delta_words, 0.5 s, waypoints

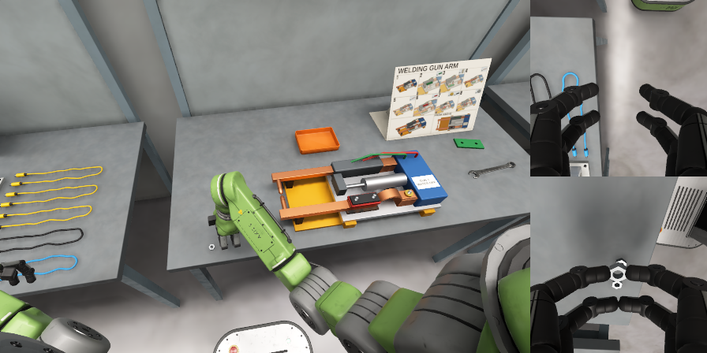R -122 753 307, -15 99 -6, 32 -1 -95, 13, tips 19 -14 130, 18 14 131, -18 7 128, -18 -8 128. L -568 623 114, 0 100 0, 15 0 -99, 45, tips 18 31 147, 18 -30 147, -18 -30 147, -18 30 147. Base. Head -9 54. Camera 806, 0 81 58, 100 0 0

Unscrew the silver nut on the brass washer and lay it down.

R left 110 down 44 near 22 cw 9 close 13t500504498i500495497r500500500 L right 0 tipaway 0 open 1t500500500i500500500m500500500r500500500 B500500500
